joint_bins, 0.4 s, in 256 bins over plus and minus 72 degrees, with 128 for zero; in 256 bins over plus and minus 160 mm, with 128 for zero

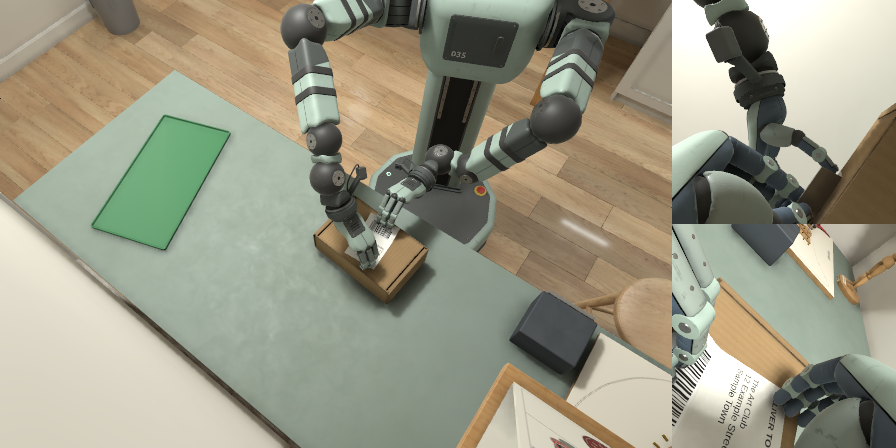R joints 116 31 41 80 18 -24 -75, 611 -163 933, 0 0 -100, 64 77 0, 47, tips 13 10 104, 18 69 105, 3 70 106, -10 70 102. L joints 97 -7 33 97 -55 74 -93, 532 -132 935, 74 -30 -60, -50 35 -79, 0, tips 13 -34 103, 18 -43 105, 4 -43 105, -10 -40 102. Torso joints 719. Base. Camera 1061 -83 1878, -46 -14 -88, -24 97 -3

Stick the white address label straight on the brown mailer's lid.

131 128 128 128 130 126 129 146 128 128 128 128 128 127 128 127 128 128 128 128 132 131 126 131 127 122 129 2 128 128 128 128 128 128 128 128 128 128 128 128 128 128 128 128
